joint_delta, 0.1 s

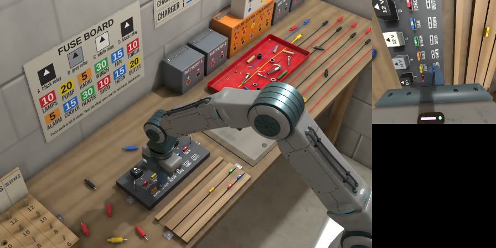R joints -4 40 -1 91 1 49 -79, 625 35 49, 1 0 -100, -99 14 -1, 4. Torso joints 497. Base. Camera 124 705 1150, 37 -59 -72, -84 -54 1

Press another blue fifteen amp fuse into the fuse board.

R500504500502500494500496 B500500500
